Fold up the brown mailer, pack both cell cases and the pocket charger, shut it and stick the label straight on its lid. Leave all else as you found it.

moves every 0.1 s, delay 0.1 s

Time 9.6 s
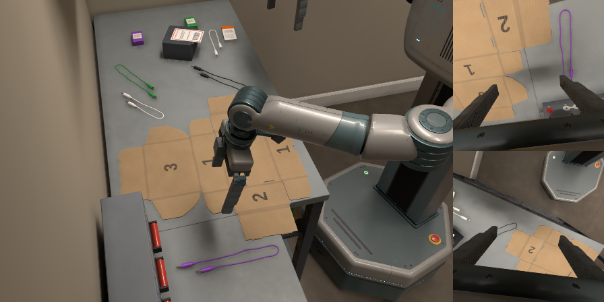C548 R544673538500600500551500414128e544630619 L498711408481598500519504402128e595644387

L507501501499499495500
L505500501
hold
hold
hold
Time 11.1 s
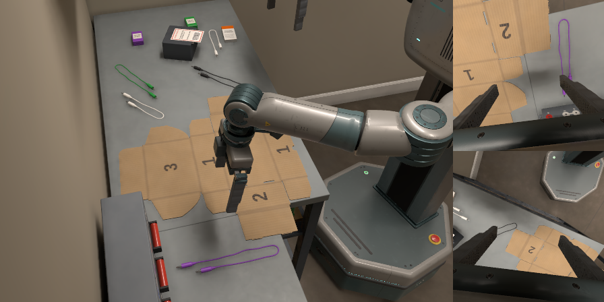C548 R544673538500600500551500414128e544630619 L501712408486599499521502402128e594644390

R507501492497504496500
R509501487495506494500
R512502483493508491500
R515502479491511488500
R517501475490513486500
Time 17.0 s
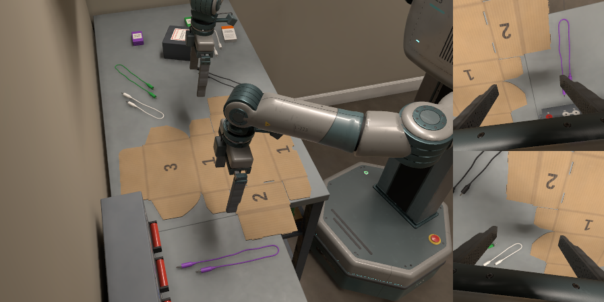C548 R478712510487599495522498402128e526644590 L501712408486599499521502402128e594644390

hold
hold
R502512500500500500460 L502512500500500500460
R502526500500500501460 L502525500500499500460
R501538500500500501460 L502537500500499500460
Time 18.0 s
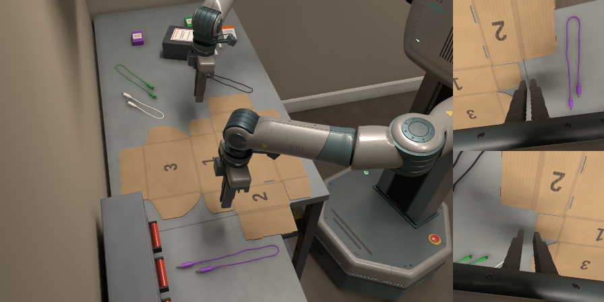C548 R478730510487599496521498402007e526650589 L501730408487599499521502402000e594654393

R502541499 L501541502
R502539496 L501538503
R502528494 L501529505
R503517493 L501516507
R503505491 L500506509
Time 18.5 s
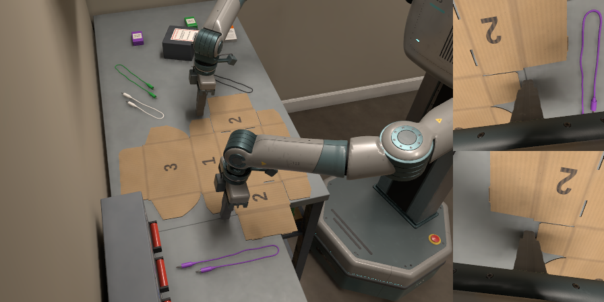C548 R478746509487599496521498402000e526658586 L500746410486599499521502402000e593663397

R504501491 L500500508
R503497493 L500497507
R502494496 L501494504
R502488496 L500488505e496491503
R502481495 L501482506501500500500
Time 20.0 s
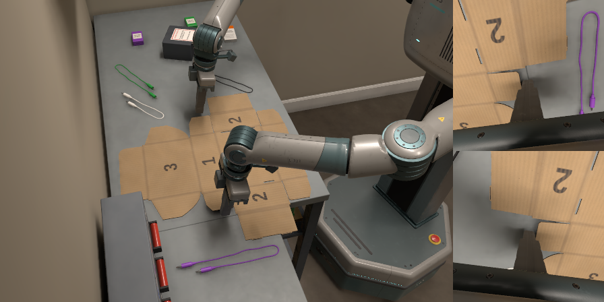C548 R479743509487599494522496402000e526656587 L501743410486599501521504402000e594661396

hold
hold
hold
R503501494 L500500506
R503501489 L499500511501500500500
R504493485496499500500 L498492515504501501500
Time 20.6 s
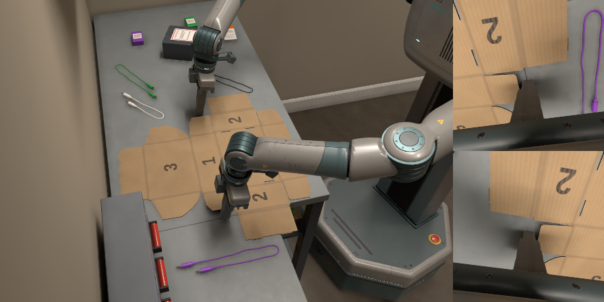C548 R479745509487599492521495402000e527658588 L500745409486599502521505402000e594663396

R504481484492499499500 L498481515508501502500
R506469477488498498500 L497469522512502503500
R509464467486497497500e499490502 L495465533514502503500
R511471457487497497500 L493471543514503503500
R512483451488497497500 L492484549512503503500e492499514
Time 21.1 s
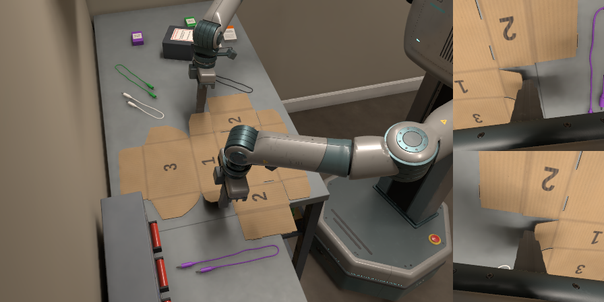C548 R480737503489598483522485404000e527656589 L499737416483598512520515403000e594661395

R509496453491498498500 L491496546509502502500
R509503456492499499500 L492503543507501502500
R510513460 L494513540505501501500
R509522465 L495522535
R508528473500500500500 L496529527500500500500
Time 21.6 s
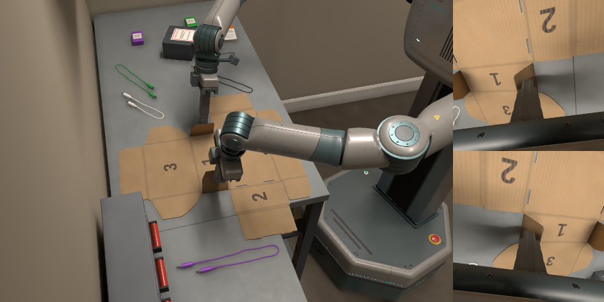C548 R483736485493595470524472407000e525658582 L495735434481595525517528405000e591663401

R505530482 L498530518
R503521490501500501500 L500522509
R502510496501500501500 L501509504
R502493498 L502493502
R502481498 L502480502499500500500
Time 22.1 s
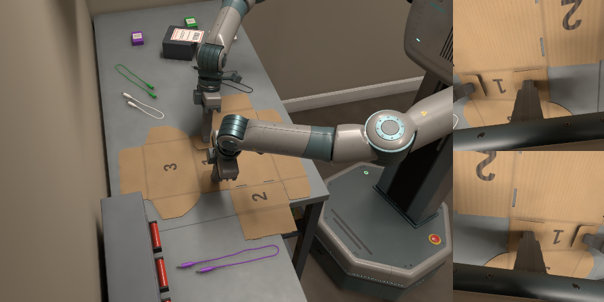C548 R485745478492595470524473407000e524663574 L493745441481595524517528405000e589667410

R502458499502500499500 L502458501498500498500
R504440504505500498500e492469497 L506440498496500497500e494463492
R518440516507501498500e495468506 L523440492495499496500
R533454530508501498500e500472518 L543455484494499495500
R547477543509501497500 L561477477494499494500
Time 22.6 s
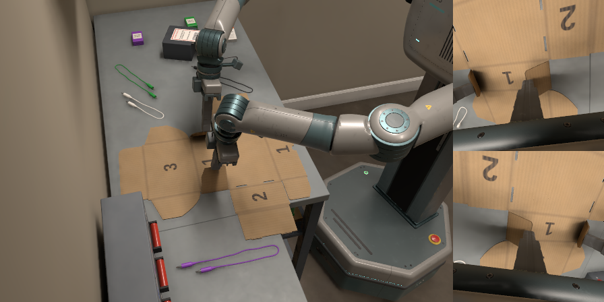C548 R486730478493596474524476406000e522655575 L494729441484596521518523404000e588658405

R555494550509500497500 L572494474493500494500
R559506555509500497500 L578505473494500493500
R561510557509500497500 L580509472494500493500
R562511557509501497500e518499541 L581511472494500493500
R562510557509501497500e519497538 L581510472494500493500e539502455
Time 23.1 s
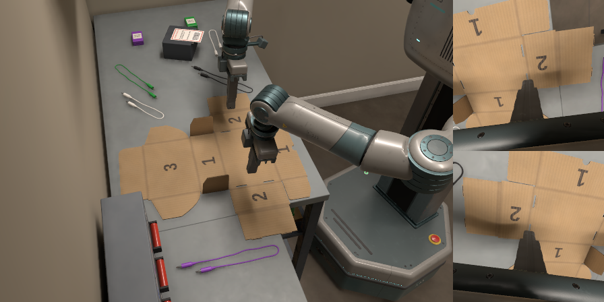C548 R507726498496599486522487403000e527651591 L521725432491599511520513403000e602656381

R562510557509501497500e519496537 L581510472493499493500e539499459
R559509554508500496500 L577509473494499494500
R544507539506500497500 L556507481496500495500
R525504522 L532504489
L512502495499500498500
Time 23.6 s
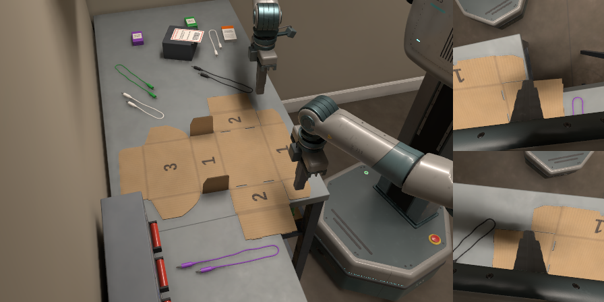C548 R530729520499600497521497402000e535650606 L552729421498600503522503402000e618657365

hold
hold
hold
R502518500 L502518500
R501536500 L501537501
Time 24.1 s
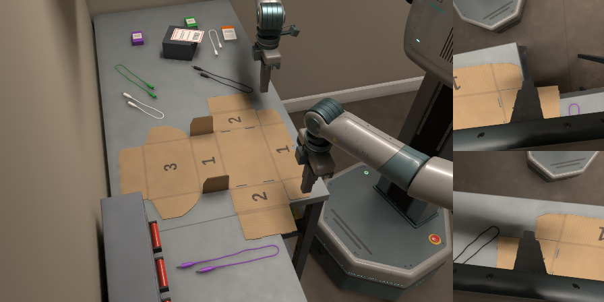C548 R532730522500600498521498402000e535650607 L554730420500600502522502402000e619657364

R501548499 L501549503
R501545497 L500546504
R502531494 L500531506
R503518493 L500517507
R503507491 L500506508
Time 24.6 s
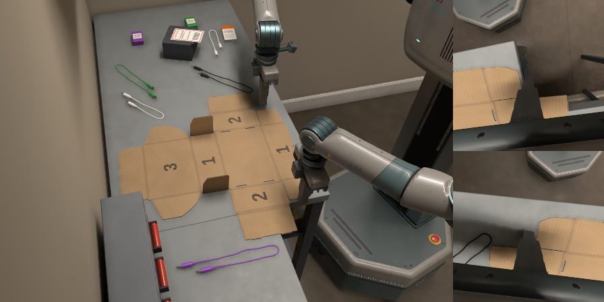C548 R532746521500600498521498402000e535657605 L554745421500600502522502402000e619666366

R503501491 L499501508
R503498492 L500498506
R502495495 L500495503
R502489495 L500489504
R502482494 L500482506
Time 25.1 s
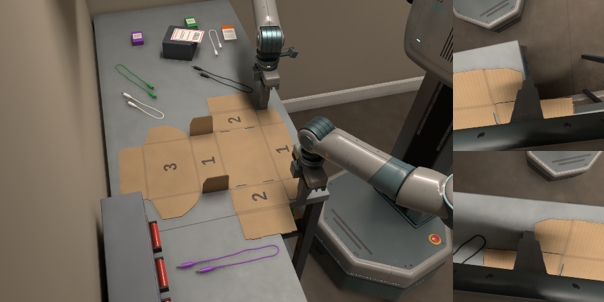C548 R533747520500600499521499402000e534658602 L554747423500600501522501402000e618667368

R503476492e495489496 L500476509e494486501
R504474489 L499475511
R504478488 L499478512
R503484490 L499485510
R500495502 L502495498
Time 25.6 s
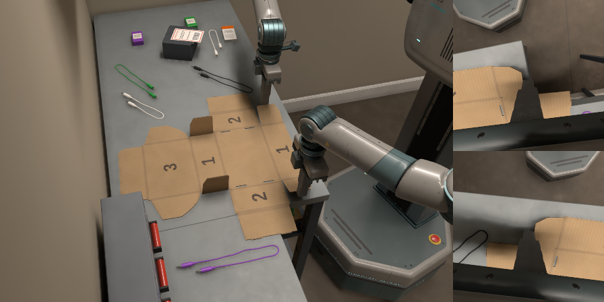C548 R533739518500600500521500402000e533655601 L553739425500600500522500402000e616662368

R498506514 L504507486
R497518517497500500500 L505519483503500501500
R499524513496500499500 L505524487504500501500
R500520506 L504520494504500501500
hold
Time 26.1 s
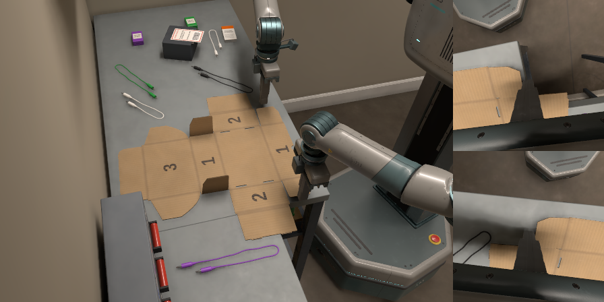C548 R532742521500600497521497402000e535655606 L554742422499600503522503402000e619664366

hold
hold
hold
R502500494 L500501505
R503500488499500500500 L498501510
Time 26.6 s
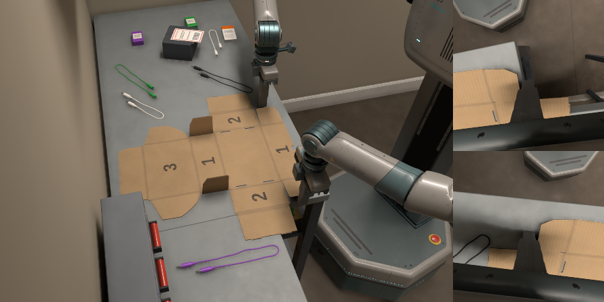C548 R532746522501600495521495402000e536656607 L554745422499600505522505403000e621667365

R503492485496500500500 L497493514504500501500
R504482484492500499500 L497482515508500502500
R506470478488500498500 L496470522512500503500
R509465467486500497500 L495465533514500503500
R511471457486500497500 L493471543514500503500e493498505
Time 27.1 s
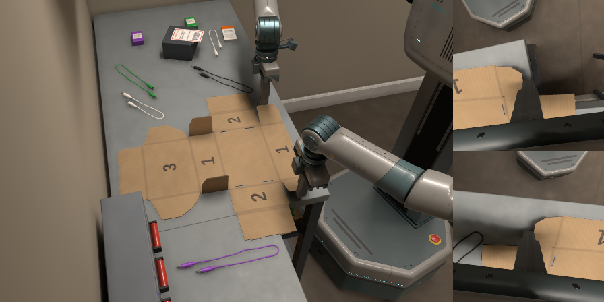C548 R533740516502599488521487403000e536655607 L553739426497599512522513403000e621666365

R512483451488500497500 L491484548513500503500
R510495453490500498500e487508476 L491496546510500502500
R510503456492500499500e487511474 L492503544508500502500
R510514460e487516470 L493513540
R509523465e488520468 L494522536
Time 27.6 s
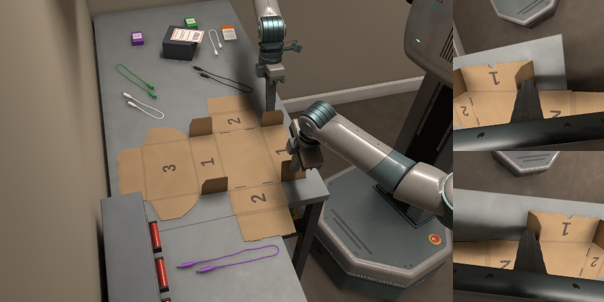C548 R537735498506596473520473406000e533656601 L549735444494596527521528406000e617668369

R507529473 L496528527
R505530482501500500500 L497530518499500500500
R503522491 L500522509
R502510496 L501510504
R501500499500500500510 L502498500
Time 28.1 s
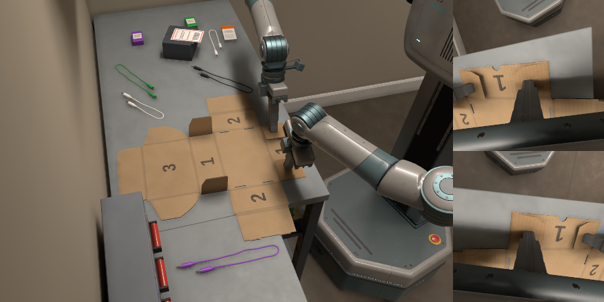C548 R539744490506596473520472406000e529663591 L547745453494596527521528406000e612674376

R501502499500500500505 L502498499
hold
hold
hold
R501477499 L501477500
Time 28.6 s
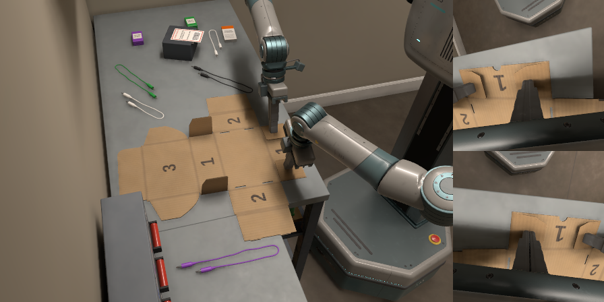C548 R539745490506596473520472406000e530664591 L547745453494596527521528406000e612674376

R501455498 L501456500
R502436498 L500437500
R503434498 L501435500
R503451499 L501452500
L502474500
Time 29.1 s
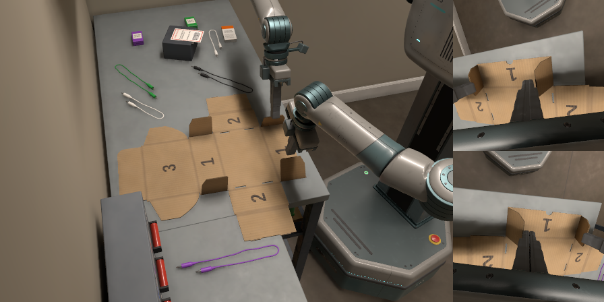C548 R539726489505596473520472406000e528657592 L547726453494596527521528406000e611666374

hold
hold
hold
hold
hold
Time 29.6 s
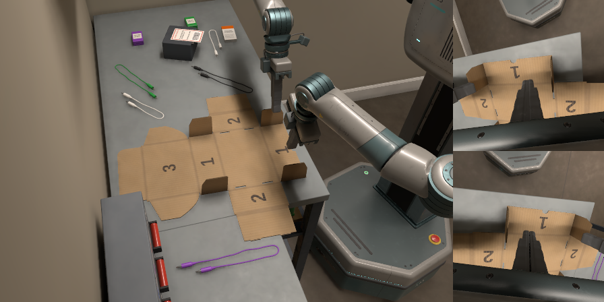C548 R539722489506596473520472406000e528654592 L547722453494596527521528406000e610663374

L501499500
R490499499502499499540 L501501498497499507540e504497495
R469499498505499496540 L500502494492497520540
R450499497508499494540e489492476 L501503490487496532539
R440498496510499493516e486491468 L501502488485495539500
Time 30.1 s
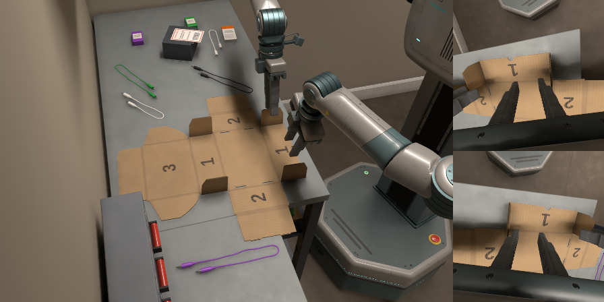C548 R533722489508597476521475405041e527653591 L546723452483596522520525405053e611662373

R437498496510499493500 L502501489485495540500
R438498496510499493500 L501498490486495540500
R440498497510499494500 L501497490486495539500
R441498497509499494500 L502495491486494539500e517542504
R441498497509499494500 L503495490486494539500e515542509
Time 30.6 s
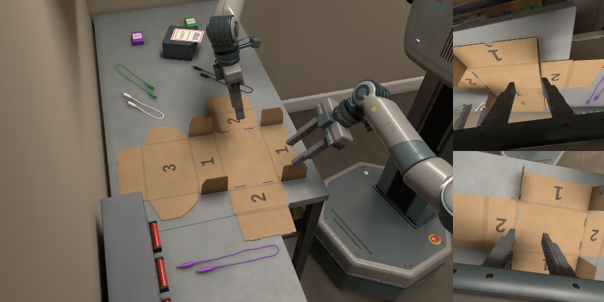C548 R508722487519598490520486403055e522651577 L547724448434575500516513402055e619671368

R441499497509499494500 L504494491486494539500e516544512
R441499496510499495500 L504495492486495539500e517545514
R447503497509499496500 L506499493488495534500e518542514
R454509497508499497500 L508505493490496529500e517536513
R462516498506499497500 L509513494492497523500e516531512
